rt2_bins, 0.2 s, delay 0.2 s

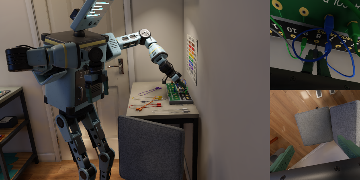R 377 -264 247, 0 0 -100, 1 100 0, 110. L 519 515 74, 58 32 -75, -48 88 0, 11. Base. Camera 1125 -1091 637, -51 80 -32, 85 52 -6

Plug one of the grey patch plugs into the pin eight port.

0 128 128 128 128 128 128 0 127 127 124 128 128 128 255 128 128 128
